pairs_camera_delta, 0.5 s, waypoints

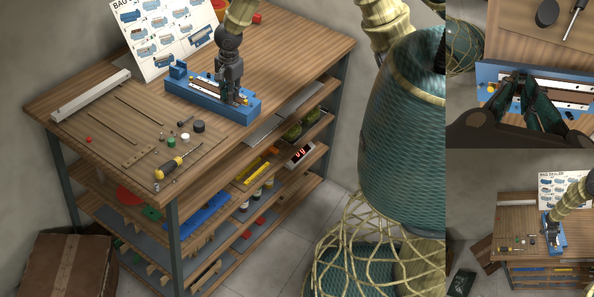R 23 -176 1884, 3 69 73, -73 -48 48, 15. Base. Camera 1276, 0 -71 -70

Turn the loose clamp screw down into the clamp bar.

position x=-9 y=-1 z=+1 rotation rx=+0.3 ry=-46.0 rz=-45.3
